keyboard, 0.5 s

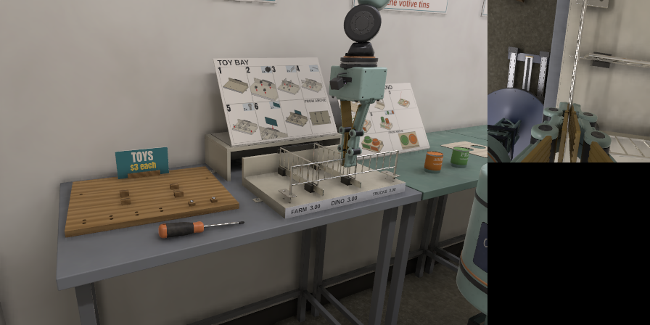R 285 285 915, -1 100 -1, -43 0 90, 2. Base. Camera 411, 0 31 95, 100 0 0

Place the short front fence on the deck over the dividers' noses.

> f19 x2
